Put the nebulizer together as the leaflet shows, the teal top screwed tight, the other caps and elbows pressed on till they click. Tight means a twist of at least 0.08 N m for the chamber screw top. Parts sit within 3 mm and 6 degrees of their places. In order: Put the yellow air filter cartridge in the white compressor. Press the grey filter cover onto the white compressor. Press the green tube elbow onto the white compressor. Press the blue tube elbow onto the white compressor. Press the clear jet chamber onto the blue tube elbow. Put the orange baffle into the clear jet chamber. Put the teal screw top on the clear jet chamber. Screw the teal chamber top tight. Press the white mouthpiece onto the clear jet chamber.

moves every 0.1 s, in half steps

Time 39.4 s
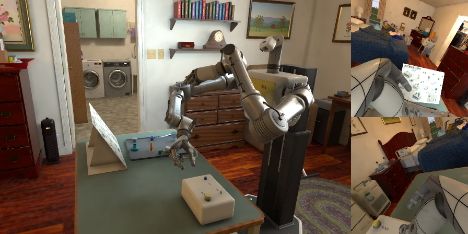C518 R515626483543553427414501450024t514523634i516579636m507547580r489544571e514578613 L522551545459559569586501551023t514476634i517422636m507453581r489457571e586573457

R448508624502506501500
R447508622504506501500
R447508622504508501500
R446506623503508502500
R446506623502508501500
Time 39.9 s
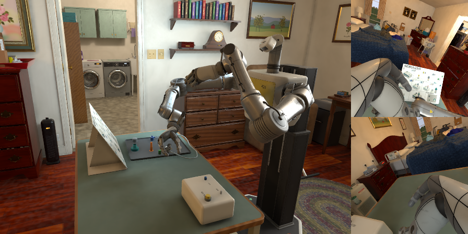C518 R499628515536556425410501457029t513520634i516582635m507547580r489544571e510577643 L522551545459559569586501551023t514476634i517422636m507453581r489457571e586573457

R445508622502508501500
R445508622504508501500
R446506621504508501500
R446504621503510502500
R446506621503510502500
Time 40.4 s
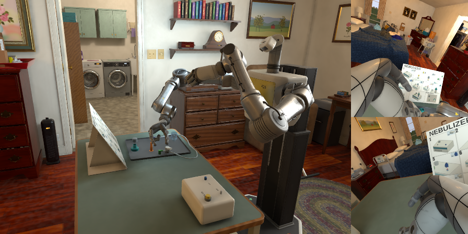C518 R483630547529558424406501465029t513520634i516582635m507547580r489544571e512565666 L522551545459559569586501551023t514476634i517422636m507453581r489457571e586573457

R446508621503508502500
R445506618503508502500
R445506618504510501500
R445506618504510501500
R444504619504508501500
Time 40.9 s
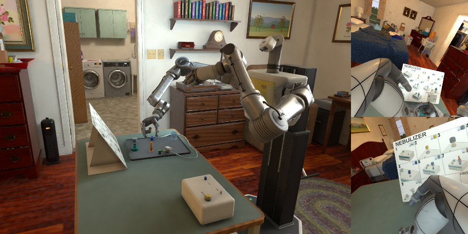C518 R468632579521560423404500473029t513520634i516582635m507547580r489544571e517547676 L522551545459559569586501551023t514476634i517422636m507453581r489457571e586573457

R442504618504508501500
R444506617503508502500
R445506615503508502500
R445506618504508501500
R444506617504508501500
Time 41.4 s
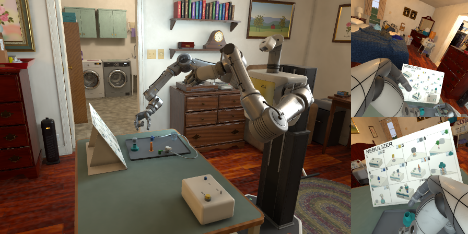C518 R452634610516562423402500480029t513520634i516582635m507547580r489544571e520542681 L522551546459559569586501551023t514476634i517422636m507453581r489457571e586573457

R443506614503508502500
R448508607503508502500
R453510596503506502500
R457514582
R467518565
